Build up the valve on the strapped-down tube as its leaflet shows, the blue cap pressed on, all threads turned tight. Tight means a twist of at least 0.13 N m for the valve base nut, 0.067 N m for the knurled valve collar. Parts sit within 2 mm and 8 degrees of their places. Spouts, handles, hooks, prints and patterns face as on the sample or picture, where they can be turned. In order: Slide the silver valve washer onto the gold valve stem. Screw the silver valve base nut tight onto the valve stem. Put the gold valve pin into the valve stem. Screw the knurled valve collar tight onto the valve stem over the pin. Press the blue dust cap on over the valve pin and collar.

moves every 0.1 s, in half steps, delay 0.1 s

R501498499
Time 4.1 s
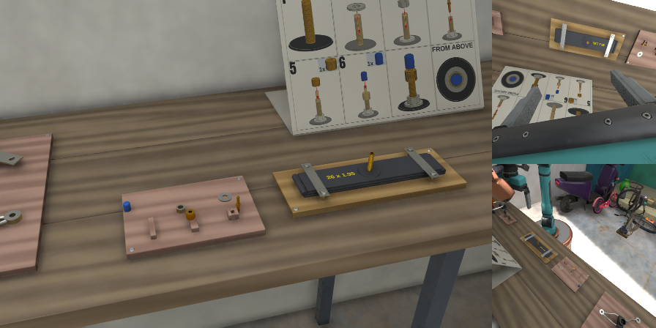C534 R558546431500600500421500439110

R495506494503498503500
R485520486507494505460
R470540476512486511460
R453562465517480517460
R439578455523474523471
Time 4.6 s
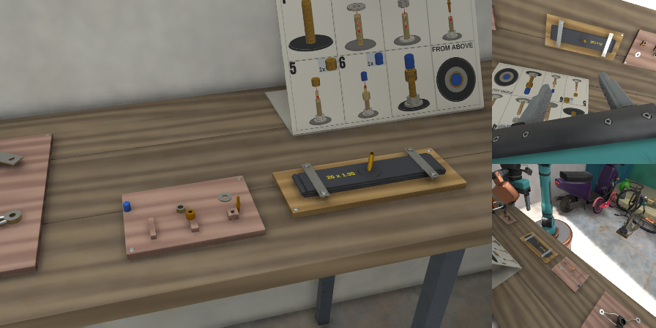C534 R554550429497600504424500435064

R431588449527472527500
R427592445527470530500
R426592443525470531500
R426592443524470533500
R426592443522470531500
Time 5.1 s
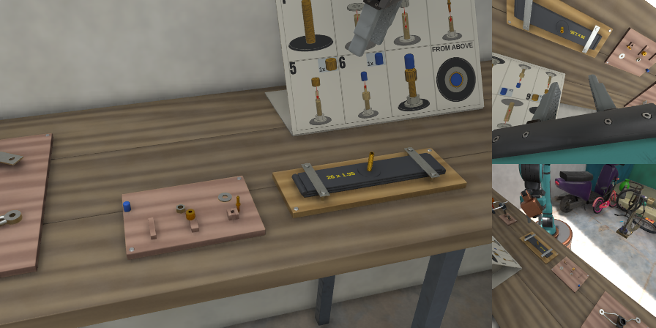C534 R540568419477596518438500421046

R424592442521470532500
R424592439519468534500
R426590440518470535500
R429586440516470536500
R438574448512474532500
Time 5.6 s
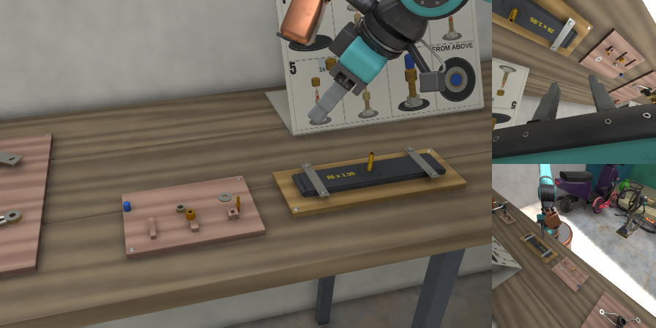C534 R524587408452585524456501410046

R452556457508480525500
R469536474505486517500
hold
hold
hold
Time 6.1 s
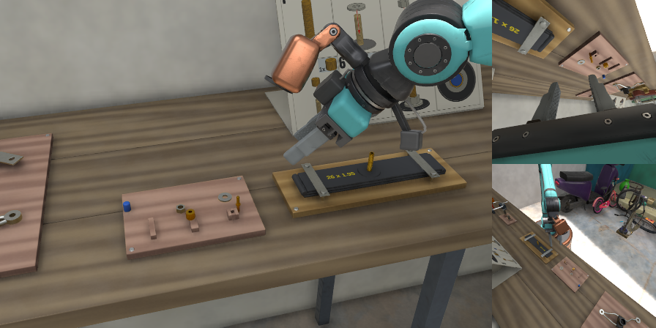C534 R516597401439576522467500406046

hold
hold
hold
hold
R503496497
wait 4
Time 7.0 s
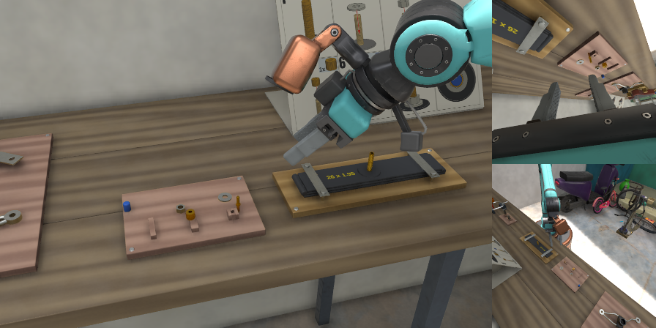C534 R516597401438576521467500406046

R494502500499498496500
R486508502497496487486
R470518505493494477500
R458526507491492468500
R450532507488490462500
R446536508487488458500
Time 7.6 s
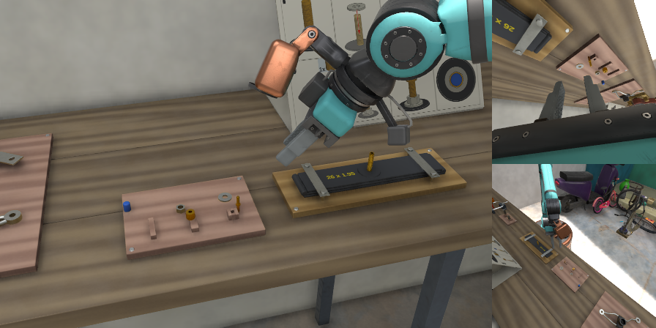C534 R512599402446582517469500405032

R446536508488486457500
R445534511490486455500
R445534511490488455500
R448534511490488455500
R448536511491488457500
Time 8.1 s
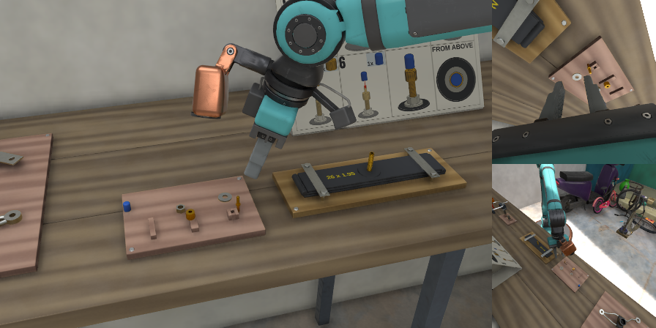C534 R502606404469595508477500403032

R453538510493488458500
R463538509495492467500
R474534507496494477500
R487522503
hold
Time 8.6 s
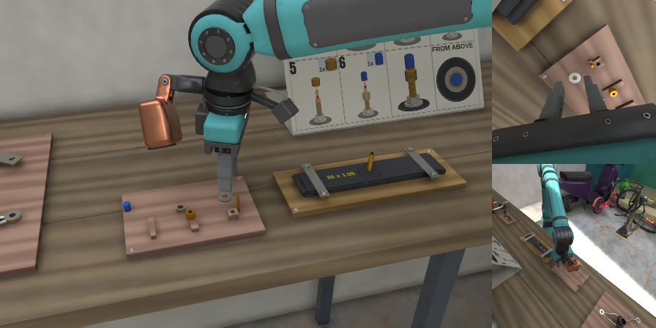C534 R491615406498600501485500401032

hold
hold
hold
R501510499
R501524499
R501530499
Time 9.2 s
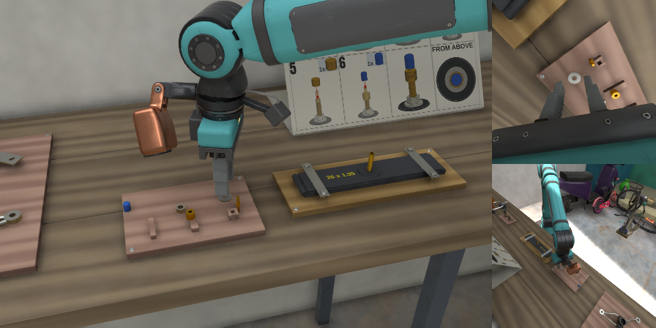C534 R490617406500600500486500401032

R501528499
R503518500
hold
R503500500
R503498500500500500492
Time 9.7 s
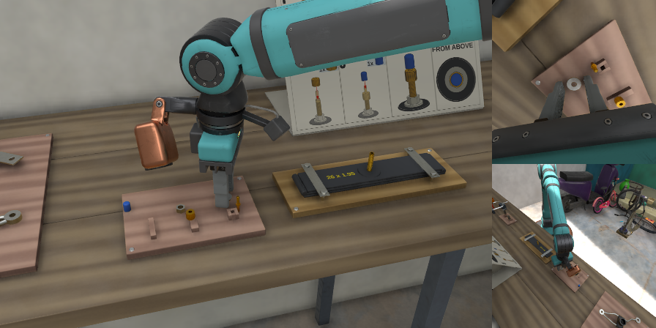C534 R490622406500600500486500401032

hold
R501498499500500500492
R501498499500500500492
R501498499500500500492
hold
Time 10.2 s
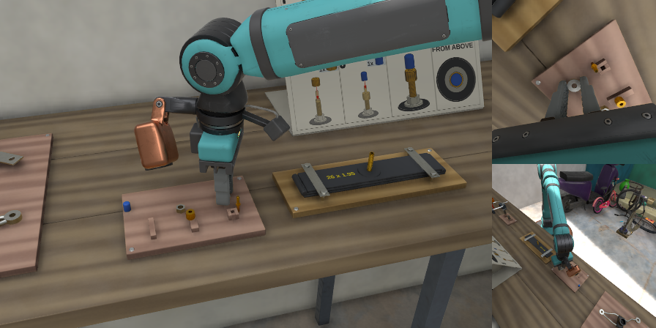C534 R490622406500600500486500401020

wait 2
R503480500
R504460499
R513428502500502500500
R525406504
R553404512500504500500
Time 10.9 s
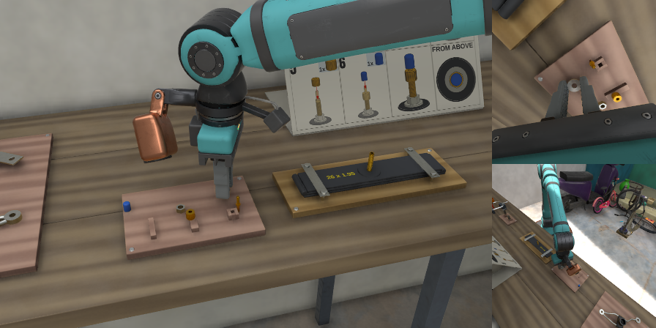C534 R491618406500600500486500401020

R584416516500506500500
R611438522500506500500
R625458526500506500500
R631474528500506500500
R633482529500506500500
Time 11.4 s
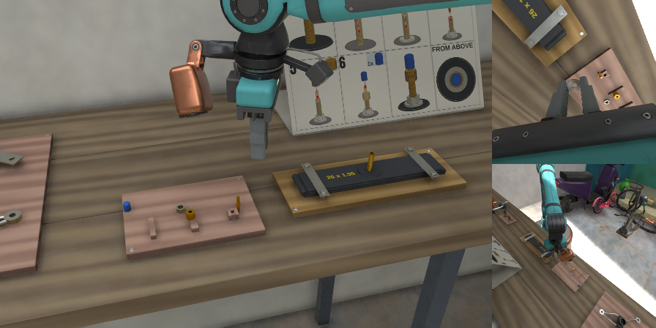C534 R504603409500600500483500402020

R634488528501506499500
R634492528501506499500
R630498526501506499500
R623506525500506500500
R608518522
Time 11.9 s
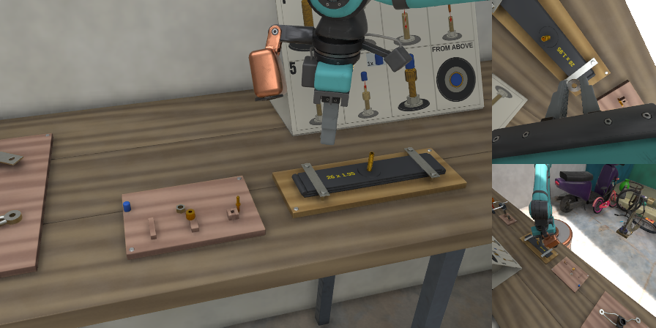C534 R533601415500600500478500402020

R589528520500504500500
R559536512
R535538506
R515528502
hold
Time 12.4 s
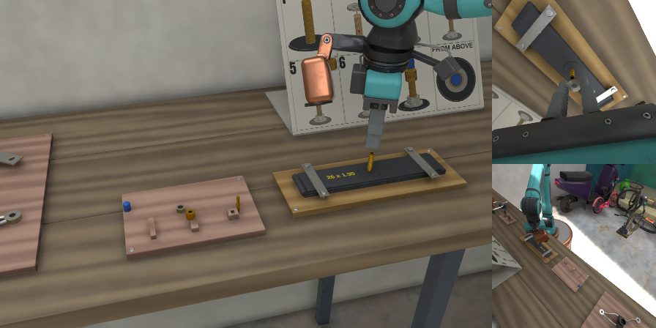C534 R549606419500600500476500403020

R504504499
hold
hold
hold
R500504500
R500508500
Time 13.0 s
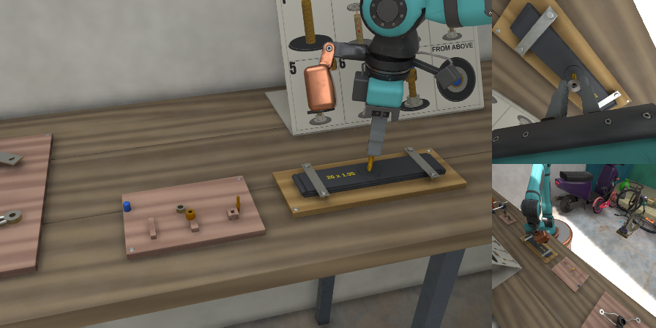C534 R550609419500600500476500403020

R501510501
R503508500
R503506500
R501506499
hold
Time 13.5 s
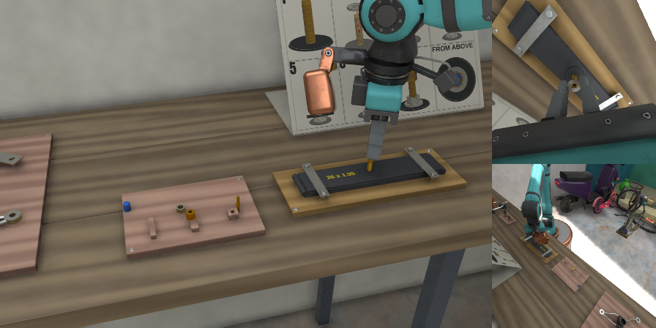C534 R550611419500600500476500403020

hold
hold
hold
R501510499
R501522499
R501534499
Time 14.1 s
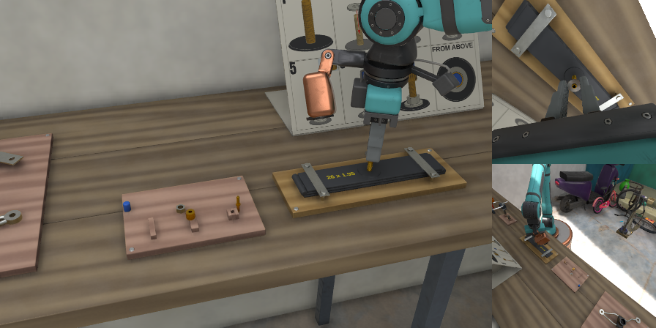C534 R550612419500600500476500403020

R503536500
R503530500
R503522500
hold
hold
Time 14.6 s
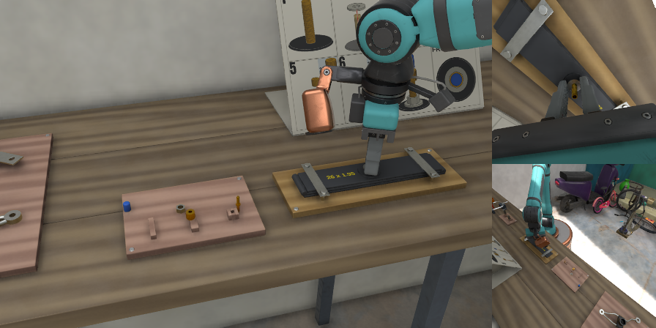C534 R550618419500600500476500403020

hold
hold
R501498499500500500511
hold
hold
hold
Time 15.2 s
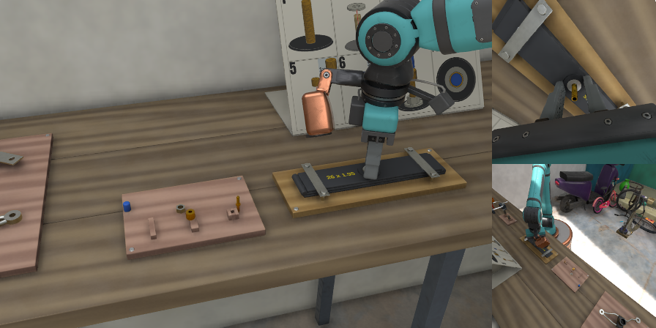C534 R550619419500600500476500403031

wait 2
R501480499
R499460499500502500500
R489432496
R471418491500504500500
R439432482500504500500
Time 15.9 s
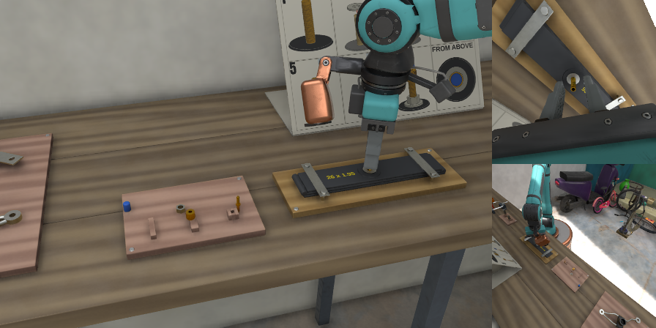C534 R549612419500600500475500403031

R404458473500506500494
R382484466
R371498462500504500500
R369504461500504500500
R369508461500506500500
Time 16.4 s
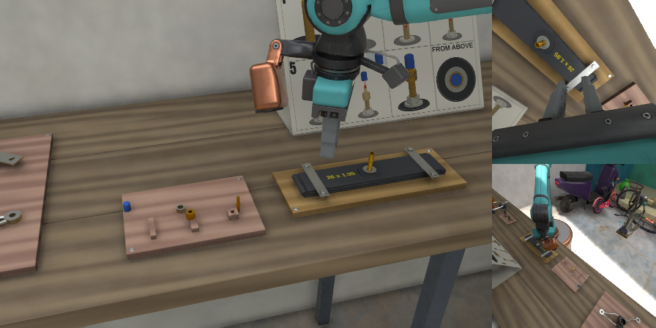C534 R528606413500600500472500404025

R368510462
R368510462499504501500
R369512464500504503500
R371512462500504503500
R372514464500506503500
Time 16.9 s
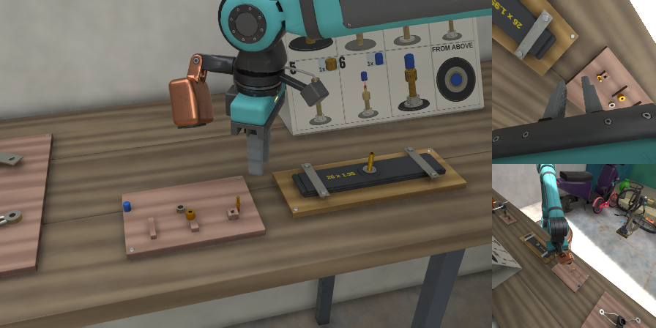C534 R504608407501600500469500405025

R375516464
R389522468500504500500
R405526472500504500500
R433530479
R458532486
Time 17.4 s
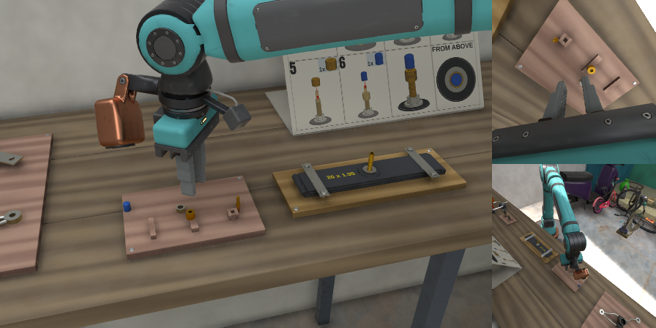C534 R478613399501600500466501406025

R479522494
R492512497
hold
hold
hold
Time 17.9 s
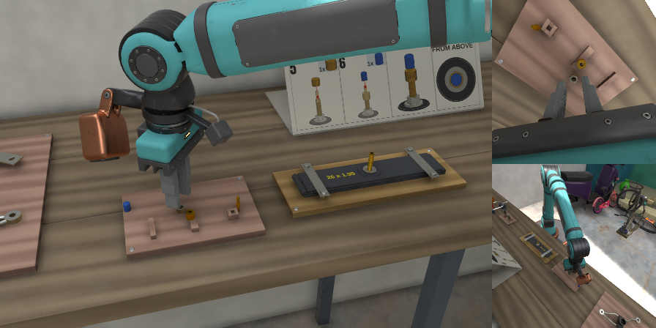C534 R473617398500600500465500406025

hold
R504508502
R506518500
R506524500
R503522500
R503514500
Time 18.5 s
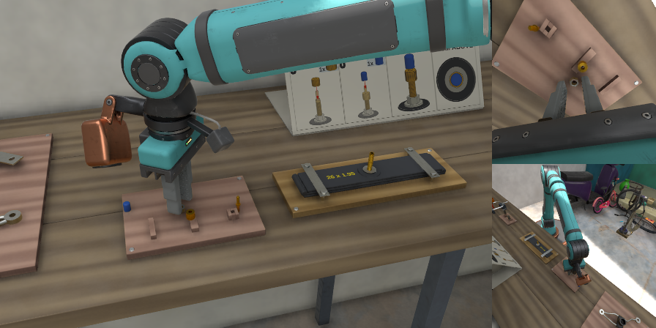C534 R474620398500600500465500406025

hold
hold
hold
R501496499500500500495
hold
R501496499500500500495
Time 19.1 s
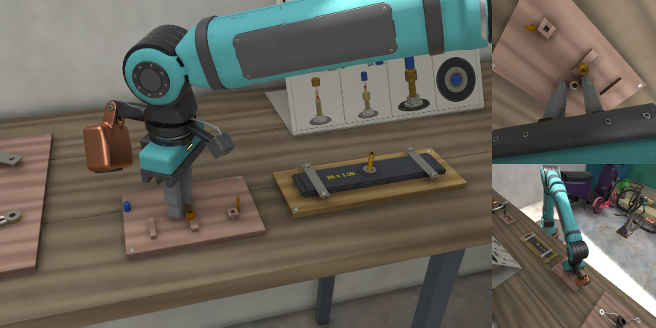C534 R474622398500600500465500406021

hold
R503496500499500501495
hold
R503498500500500500496
hold
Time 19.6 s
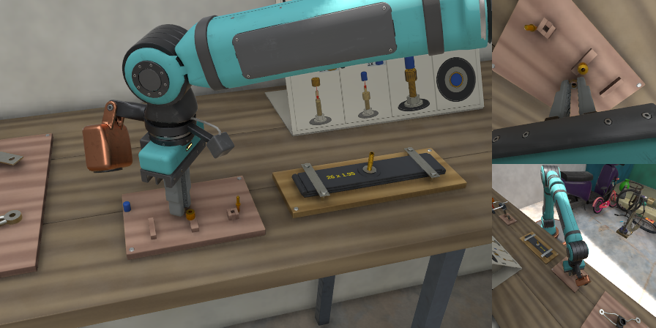C534 R474622398500600500465500406013

hold
hold
R503476500501494501500
R504454502500486503500
R513428502499474501500
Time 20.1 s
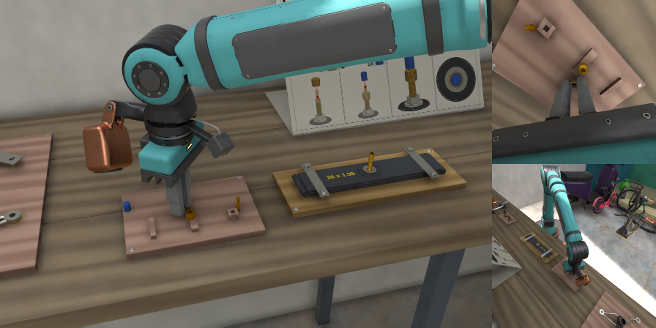C534 R474621398501600500466500406012

R527416506500464500500
R547424511500456500500
R566440517500452500500
R584458522500450500500
R592472525500450500500
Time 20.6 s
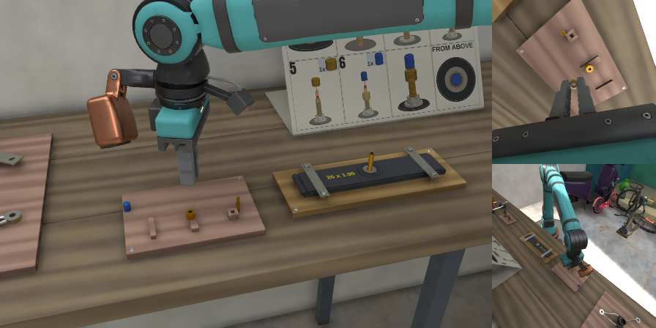C534 R480608400500600500490500401012

R598482526500450500500
R600486526500450500500
R602490527500450500500
R605490528500450500500
R605490528501450499500
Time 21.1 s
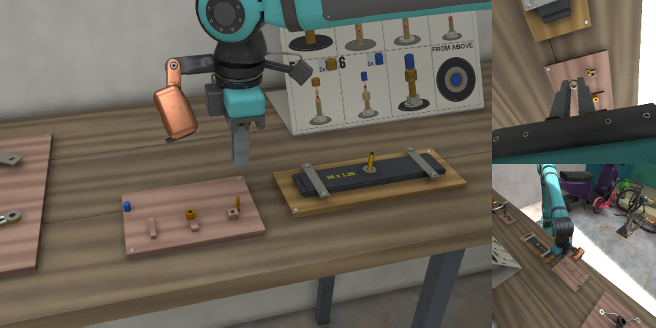C534 R499604405499600500525500403012

R605490528501450499500
R605492528501450499500
R603492529499450499500
R603490529500450500500
R603490529500450500500
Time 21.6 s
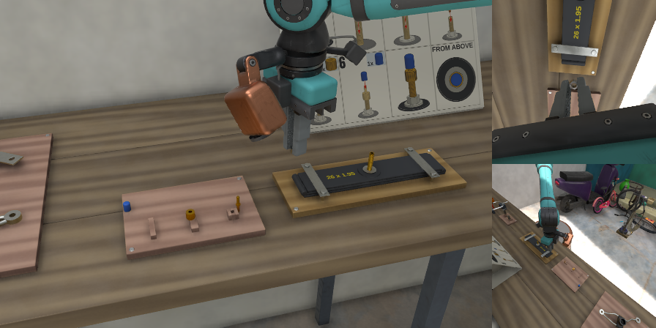C534 R519603411500600500557500418012

R605494528500450500500
R605496528501450499500
R602504527501452499500
R593514524501454499500
R571528517499466499500
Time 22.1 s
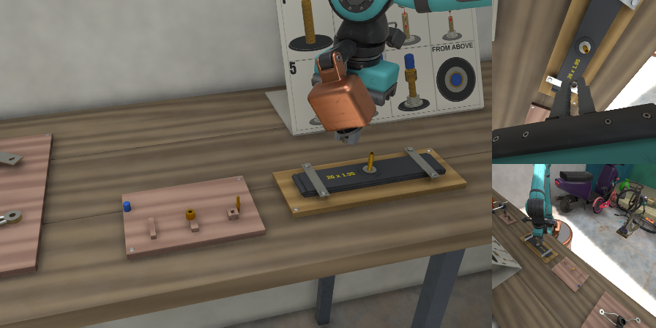C534 R540602417499600500582501443012

R547534511499478499500
R524528506
hold
R506504500
hold
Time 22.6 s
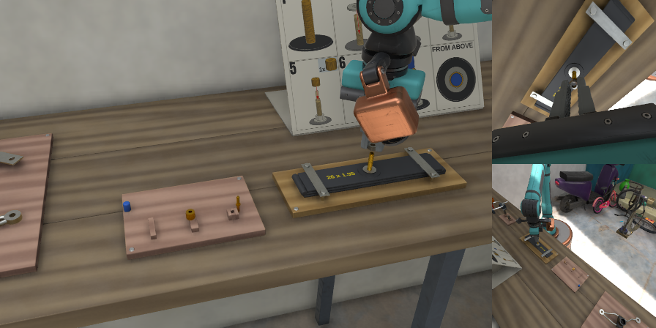C534 R549608419500600500590500457012

hold
R501498499
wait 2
R501502499
R500506500
R500508500
R501508499
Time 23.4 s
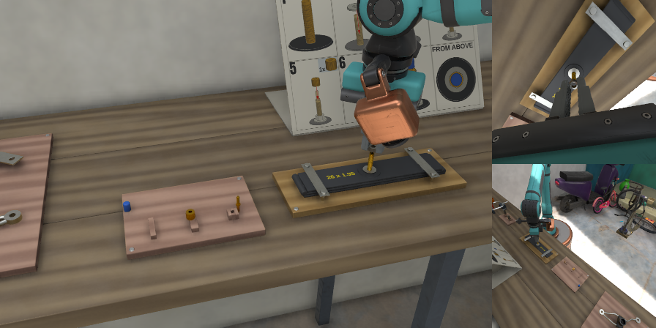C534 R549609419500600500590500457012

R501508499
R501506499
R501504499
hold
hold
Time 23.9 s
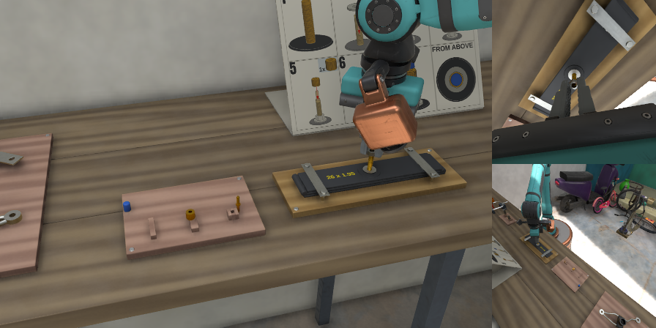C534 R549611419500600500590500457012

hold
R501510499
R503520500
R503530500
R503532500
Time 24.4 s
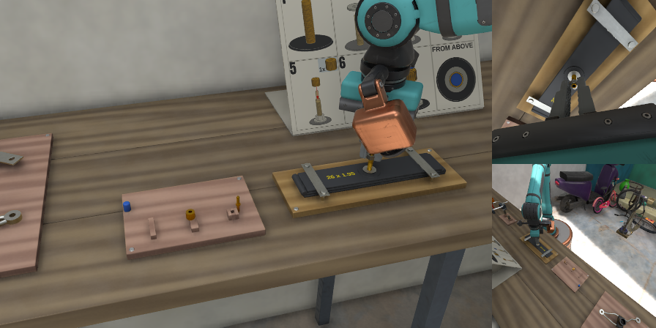C534 R549613419500600500590500457012

R501526499
R501518499
hold
hold
R500500500
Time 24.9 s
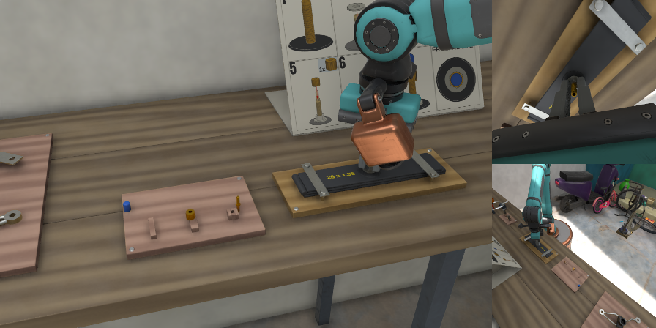C534 R549617419500600500590500457012

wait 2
R500500500501524501500
R500500500501552501500
R500500500501590501500
R500500500500618500500
R500500500500636500500
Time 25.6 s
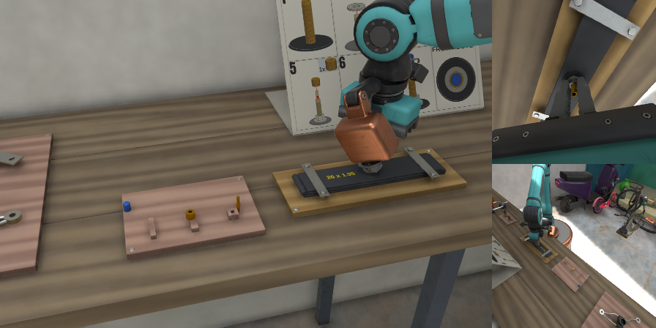C534 R549617419500600500572500431012

R501500499500644500500
R501500499501648501500
R501500499503648500500
R501500499501648499500
R501500499500648500500
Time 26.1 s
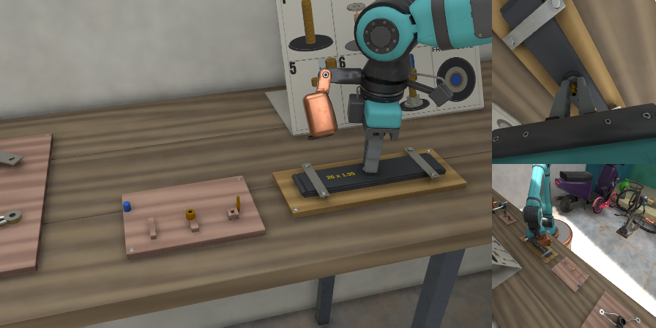C534 R549617419500600500481500402012

R501500499500648500500
R501500499500648500500
R501500499500648500500
R501500499500648500500
R501500499500648500500
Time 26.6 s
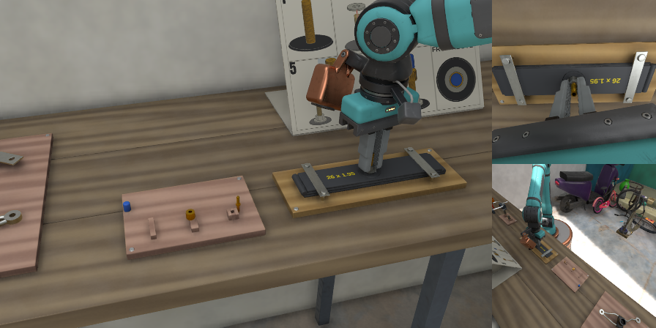C534 R549617419500600500406500466012

R501498499500648500500
R501498499500648500500
R501498499500648500500
R501498499500648500500
R501498499500648500500
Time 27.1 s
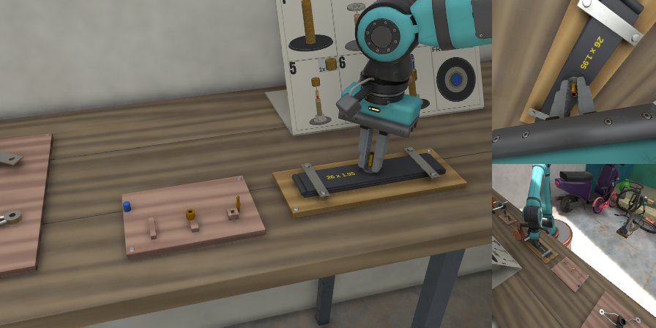C534 R549617419500600500423500563012

R501498499500648500500
R501498499500644500500
R501498499500626500500
R501498499500602500500
R501498499500566500500
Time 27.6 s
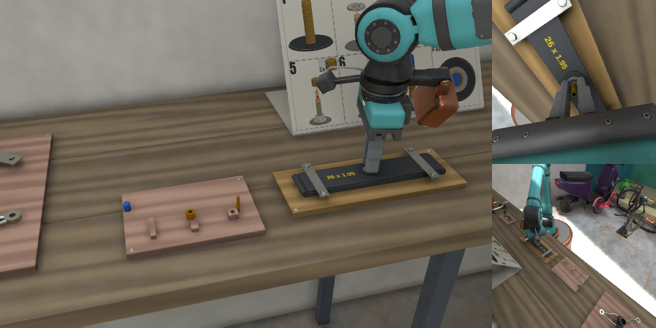C534 R549617419500600500509500600012

hold
hold
hold
hold
hold
R501498499500500500510
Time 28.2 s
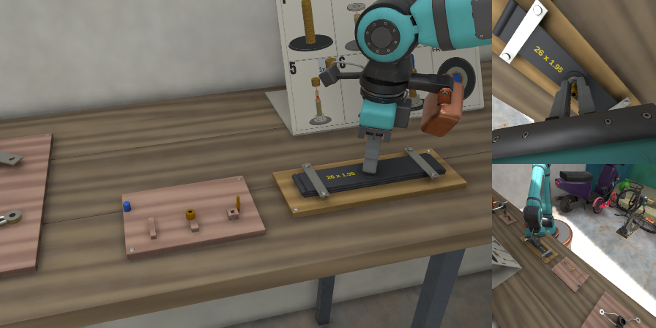C534 R549617419500600500530500595012

R501498499500500500509
hold
hold
R500498500500486500500
R500498500500464500500
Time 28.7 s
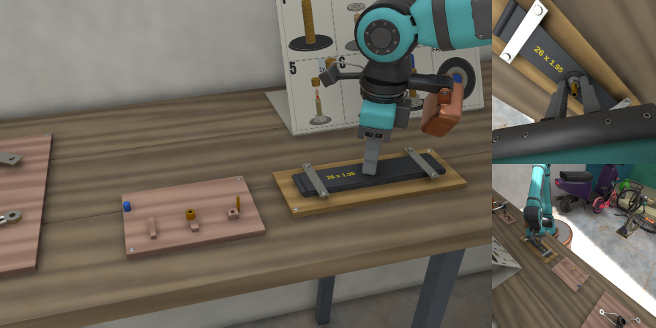C534 R549617419500600500530500595021

R501498499500432500500
R501498499500400500500
R503498500500376500500
R503498500500364500500
R503498500500360500500
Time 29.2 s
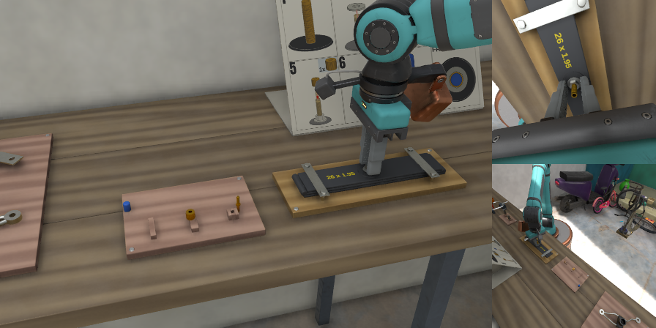C534 R549618419500600500472500596021

R501496499500358500500
R501496499500358500500
R501496499500358500500
R501498499500358500500
R501498499500358500500
